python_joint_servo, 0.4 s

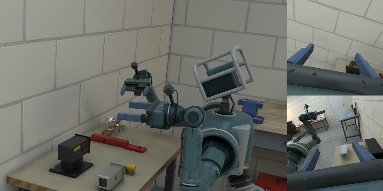R joints 68 32 -27 106 -64 68 -15, 415 -32 305, -2 99 -15, 99 1 -10, 87. L joints 22 67 59 123 -99 89 14, 332 464 369, 100 -6 -7, -6 -100 4, 110. Torso joints 258. Base. Camera 73 1705 733, 16 -96 -24, -98 -19 9
right.servo_j([1.192, 0.553, -0.474, 1.846, -1.125, 1.182, -0.258])
right.gripper.move(0.087)
left.servo_j([0.386, 1.161, 1.035, 2.144, -1.720, 1.559, 0.251])
left.gripper.move(0.110)
torso.move(0.258)
base.move(0.000, 0.000, 0.000)

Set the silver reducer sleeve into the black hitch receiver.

right.servo_j([1.379, 0.430, -0.770, 1.829, -1.372, 1.224, -0.075])
right.gripper.move(0.072)
